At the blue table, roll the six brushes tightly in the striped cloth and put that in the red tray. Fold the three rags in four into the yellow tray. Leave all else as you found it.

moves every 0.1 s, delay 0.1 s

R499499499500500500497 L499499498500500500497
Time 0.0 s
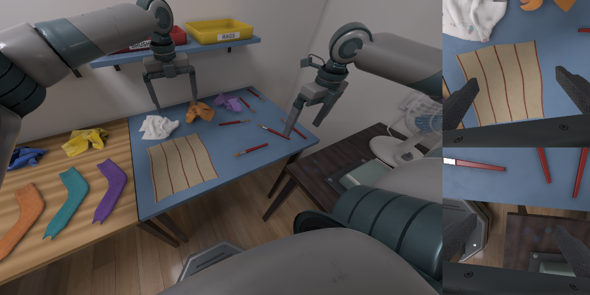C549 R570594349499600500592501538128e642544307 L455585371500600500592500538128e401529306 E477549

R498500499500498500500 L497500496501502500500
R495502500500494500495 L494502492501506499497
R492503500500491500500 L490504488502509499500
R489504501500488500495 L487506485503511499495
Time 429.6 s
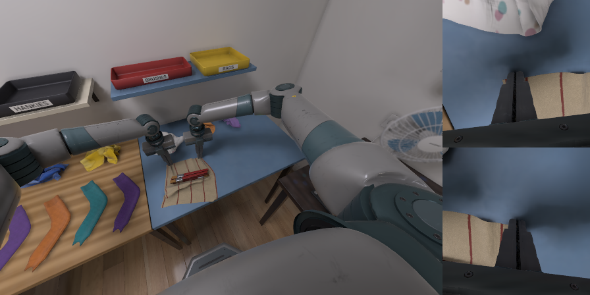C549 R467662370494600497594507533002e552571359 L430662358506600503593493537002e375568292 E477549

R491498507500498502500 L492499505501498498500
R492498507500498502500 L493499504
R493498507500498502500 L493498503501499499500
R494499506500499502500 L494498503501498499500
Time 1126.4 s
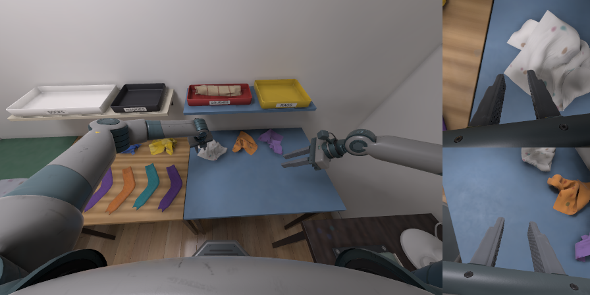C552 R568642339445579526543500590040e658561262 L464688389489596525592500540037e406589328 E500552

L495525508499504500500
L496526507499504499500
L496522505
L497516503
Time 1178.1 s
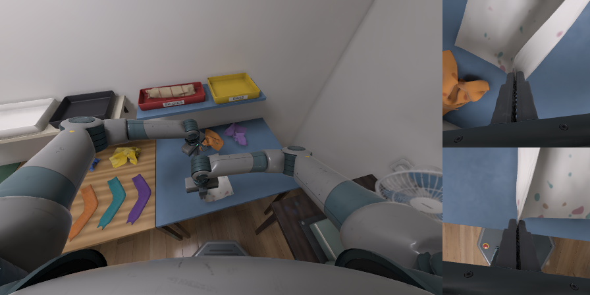C552 R476679312491600498597510522002e566614319 L462681372496599516443511419003e394584324 E500552

R522500507497498513500 L518500505
R522502507497498513500e550497487 L517501506500498499500
R523503508497498513500 L517503506500498499500
R523505507496498513500 L517505507
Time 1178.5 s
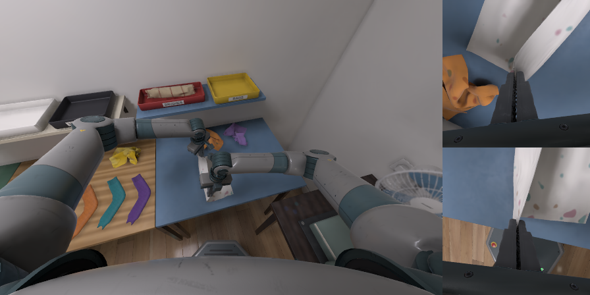C552 R484680315475597494594525524002e584614315 L468681375496599517445512418003e399586326 E500552

R522506507496498513500 L517507506501498500500
R521507507496498512500 L517507506501498500500
R520508508497499512500 L517508506
R520510507497499512500 L516509506500498499500
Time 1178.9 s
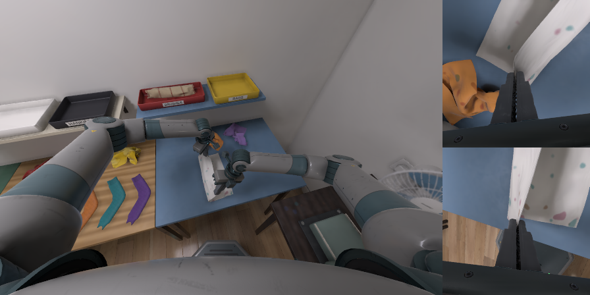C552 R491682318461591488588541524002e600613308 L474684377496598517447512416003e406588328 E500552

R519512507497499512500 L516511505
R518513507497498511500 L515513505500498500500
R517514507497499510500 L515514504501499500500
R515514506497499510500 L513514504501499500500e522507502
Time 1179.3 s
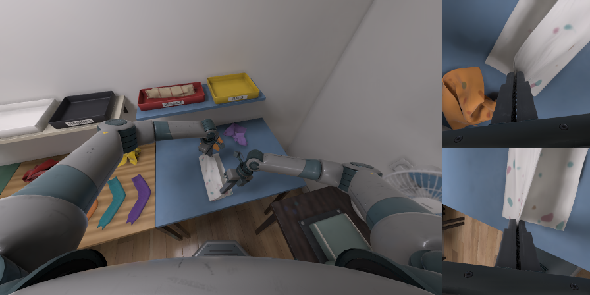C552 R499686321448584484580554524002e610614300 L480688380496599516449512415003e413591329 E500552

R514515505497500509500 L512513504
R512516504498500508500 L511513504
R512516503498500507500 L510514503
R510516503498500507500 L509514502
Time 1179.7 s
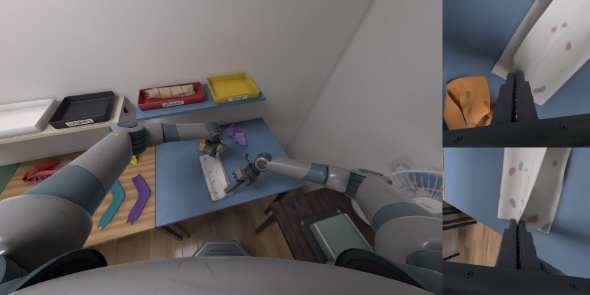C552 R504692323439577481573564522002e615616295 L485693381496599517449513415003e420594329 E500552

R508514502498500506500 L508512501
R506511502499500505500 L506509501
R503507500 L503505500
hold
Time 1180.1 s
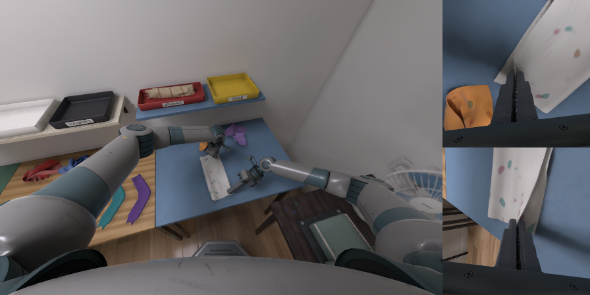C552 R507697325433571479568570521002e615619291 L488698382496598517449513415003e425597328 E500552

R500500499
L499499499
hold
L499499499500499500500
hold
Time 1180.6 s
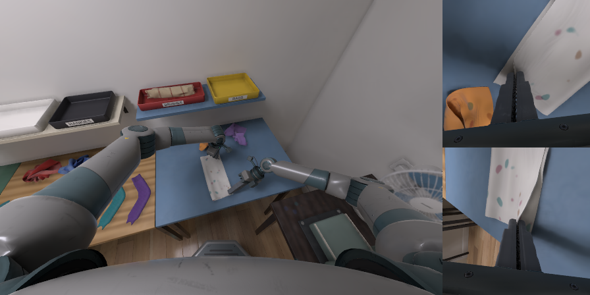C552 R508698325432571479567571521002e615619290 L488699383496598517449513415003e425597328 E500552

R498499499
R497499499
hold
hold
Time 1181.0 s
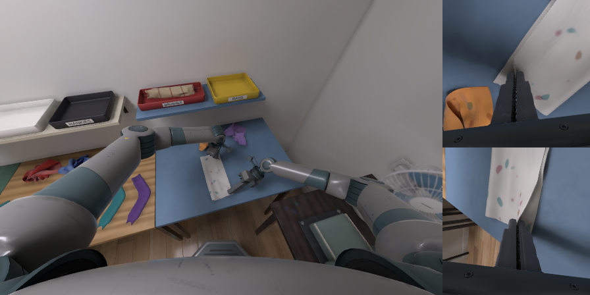C552 R508698325432571479567571521002e615619290 L488699383496598517450513414003e426598328 E500552

hold
R499501499 L500502500
R499502499500500500510 L500504501500500500509
R498501499500500500507 L501504502
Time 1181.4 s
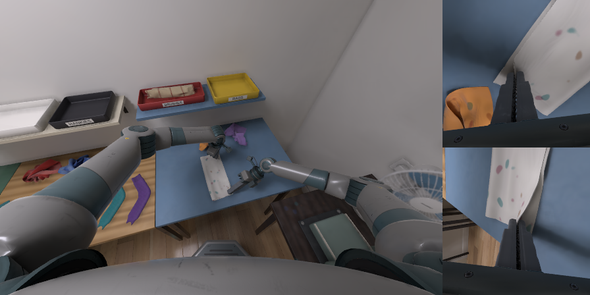C552 R507699325432571479567571521002e615619290 L488700383496598517450513414005e426598328 E500552

R498499499500500500512 L503501504500500500514
R497497498 L504499506
R497495498500500500506 L505499508500500499504
R501495499 L505499509
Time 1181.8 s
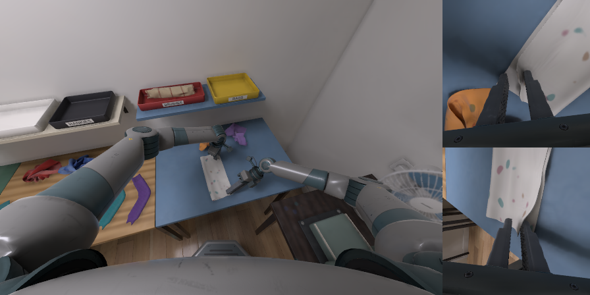C552 R507698325432570479567571521017e615620291 L489701385496599516450512414030e429598328 E500552

R505494501 L505498509
R510493502 L505496507
R513491503500499500503 L503495505501500500503
R515487504500499499500 L501490503
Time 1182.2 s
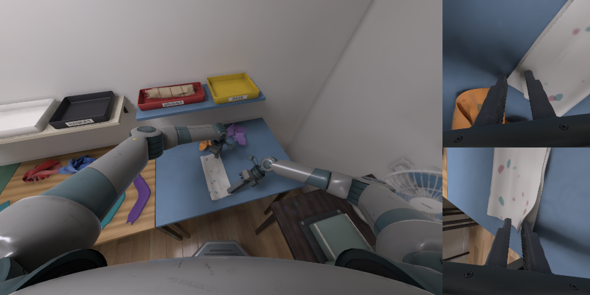C552 R509697325432570479567571521021e616619290 L491700388497599516450513414033e432598328 E500552

R515483505501498498500e509485507 L500485500500498500500
R513481504501497497500 L499480499500497500500
R512483504501497497500 L499480498500497500500
R508488502 L499485499
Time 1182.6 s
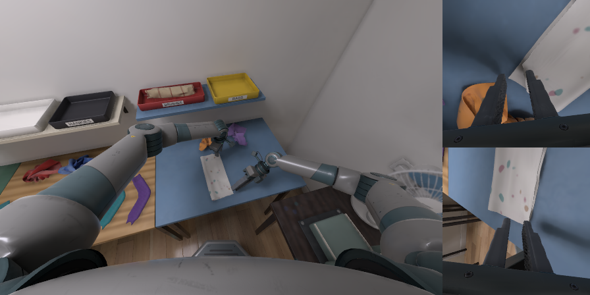C552 R515691327435572478568569523021e620614291 L492695388496599517452513413033e432596329 E500552

hold
R500498499500499500500
hold
hold
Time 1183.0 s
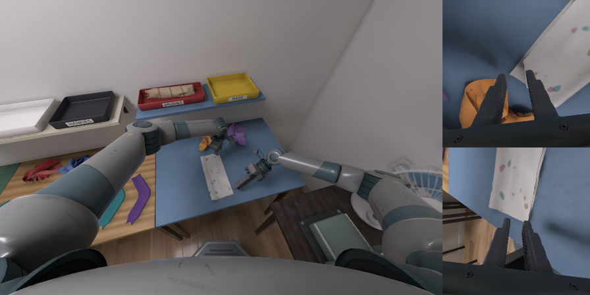C552 R516689327436573477569568524021e621612292 L492692389496599517453513413033e430594330 E500552

hold
hold
L498499498
L497499498
hold
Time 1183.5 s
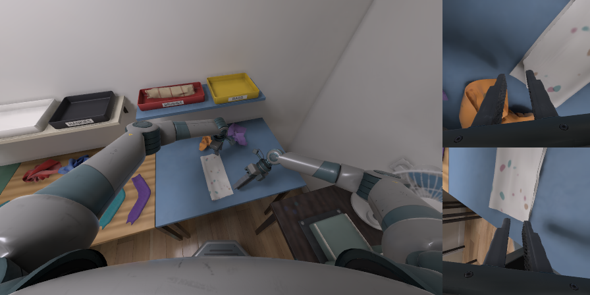C552 R516689327436573477569569525021e621612292 L492692388496599517453513413033e430594330 E500552

hold
hold
R499497501503498499503 L497497496500498499500
R499496503505495499504 L495495494500497498503
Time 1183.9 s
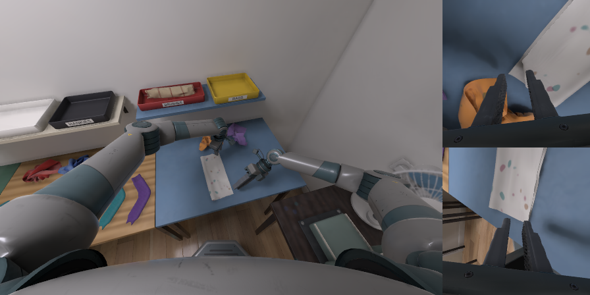C552 R516689327436573477569568525023e621612292 L491692388496599517453513413033e430595330 E500552

R499495505508493498500 L492493491499495497500
R498495505509492498500 L490492490499495497500
R498494506510491498500 L490491489499494497500
R498493506511490498505 L490490488499494497500
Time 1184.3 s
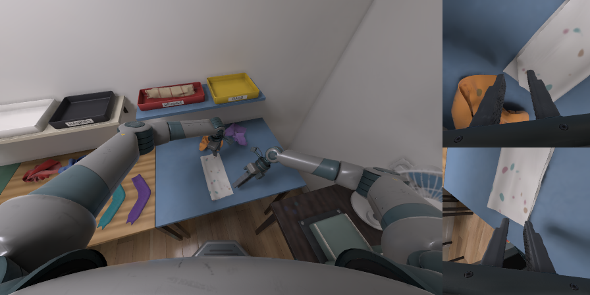C552 R516688329439576479567564537025e621610294 L489690385498599516459513410036e425594330 E500552

R498493507512489497500 L490489487498493497500e483495500
R498493508513488497500 L488489487498493497503
R498493509513488497500 L488489486498492497500
R498492510513487498504 L487490486498492497500
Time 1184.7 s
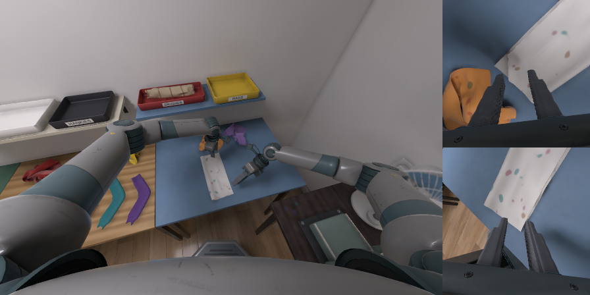C552 R515685332444581482563555555030e620608297 L485687381500599514467513406039e417592329 E500552

R498493509513487497500 L488490486498492496500
R498493509513487497500 L489491486498492496500
R498495509512487497500 L490492485498492497500
R498496510511487497504 L491493485498492497503
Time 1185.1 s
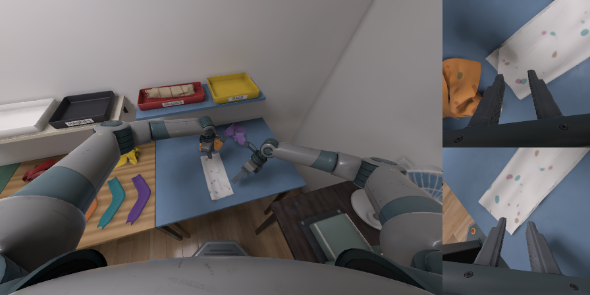C552 R515683336450586487554542573034e619606300 L481683377504599512478512403039e409591328 E500552

R497496510510486497500 L492494485498492497500
R497497510510486497500 L493496486498492497500
R497499509509486496500 L494498485498492497500
R496500510508486496504 L495499485498492497500
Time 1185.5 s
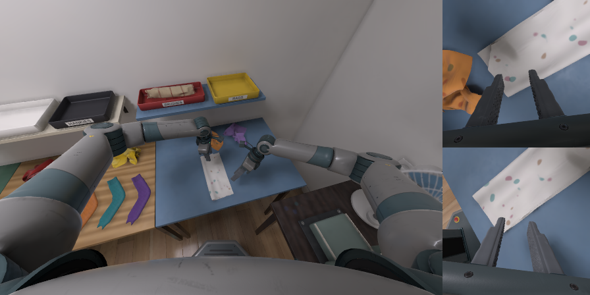C552 R514682340455589490541530586038e616604304 L479682372506599510488511401042e403592325 E500552

R494500511507485496500 L495500484498492497500
R492501512507484495500e480493519 L496500483498492497503
R490501513508483495500e477492520 L496501482498491497500
R489502513508482495504 L498502481498490497500
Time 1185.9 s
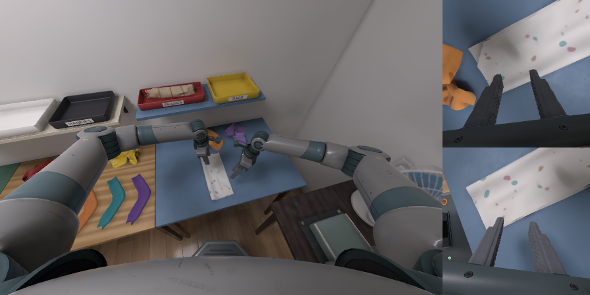C552 R512683344462592490525520595042e611602309 L477682366509599509499509400045e398593323 E500552

R489501513507482494500 L498502481497490497500
R488501513507482494500 L498502481497490497500
R488501513507482494500 L498502481497491497500
R487502512506482495503 L498502481498491497503
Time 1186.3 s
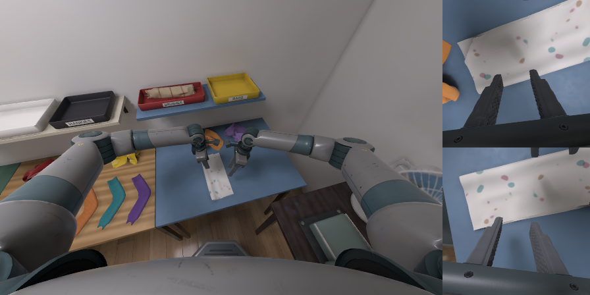C552 R508684350470595491504511599046e602600316 L476683360512599507512505401045e394596320 E500552

R488501512506484495500 L499502482498491497500
R489501512506485495500 L499501484498492497500e492503494
R490501511505486495500 L499502485498493498500
R491501509505487496500 L499501487498494498500
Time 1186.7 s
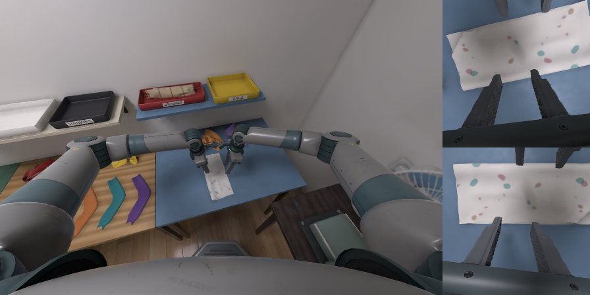C552 R504685354478597492483504599049e593598321 L476684354515599506522502403048e391598317 E500552

R492501507504490497500 L500501488498495498500
R494500505503492498500 L500500491499496499500
hold
R499499501501498499500 L500500496500499500500
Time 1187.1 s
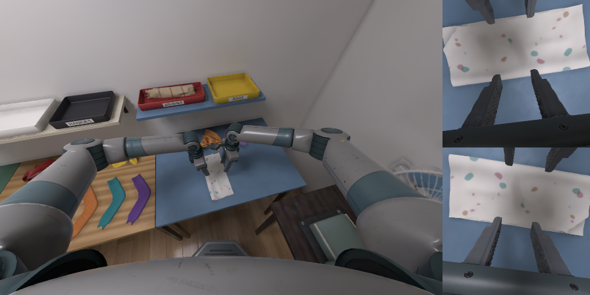C552 R501685357483598494471501596049e586597324 L476685350516599505528500404048e389599315 E500552

L500500498
hold
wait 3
R501499499 L501499499
L502499499
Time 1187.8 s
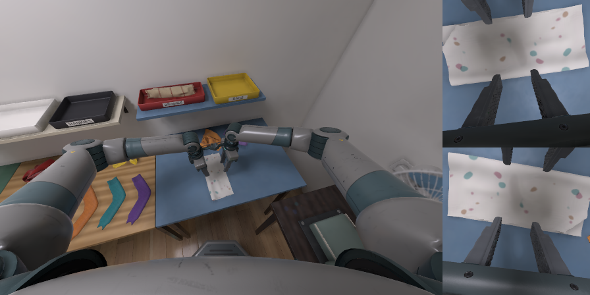C552 R501685357484598494470500595049e585596325 L476685350516599505529500404048e388600315 E500552

hold
hold
hold
R500511498 L501511500
R498523498 L501523500
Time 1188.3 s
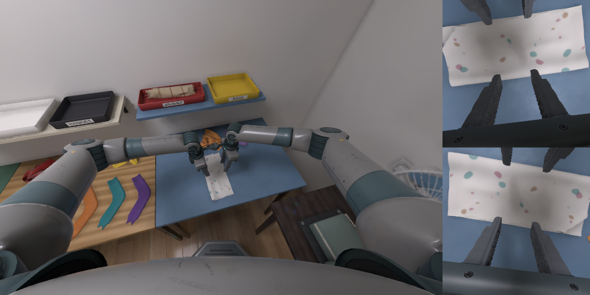C552 R501685357484598494470500595049e585596325 L476685350516599505529500404048e388600315 E500552

R497533498 L501532499
R497532499 L500532500
R499527498 L500527500
R499520498 L501519500
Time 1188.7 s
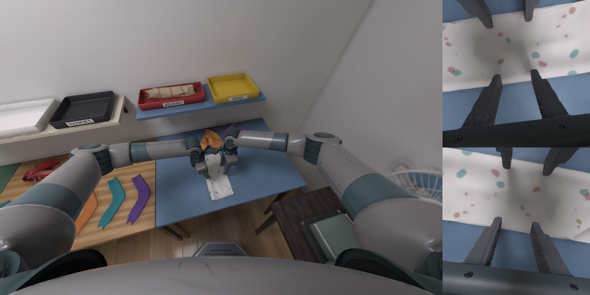C552 R500695357484598494470501595049e582602323 L476695350516599504529500404048e391605313 E500552

R499513498 L502513499
R500509499 L501509499
hold
hold
